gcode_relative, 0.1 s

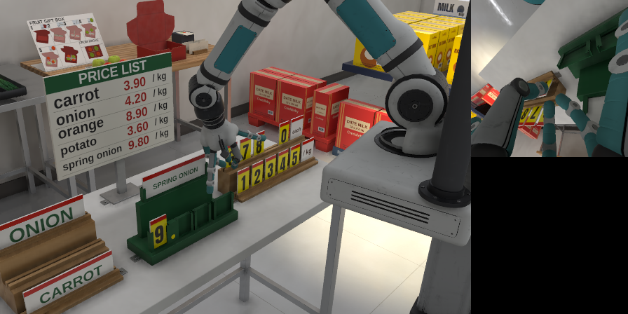R 531 5 197, -5 -40 -92, 99 -16 2, 18, tips 0 -17 147, 112 -36 129, 10 14 147, -10 14 147, -112 -36 130. Base. Camera -180 1033 809, 50 -75 -43, -82 -57 2

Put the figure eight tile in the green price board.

G91 G1 X-3.4 Y-24.3 Z1.3 A0.0 B0.0 C0.0 S18.3
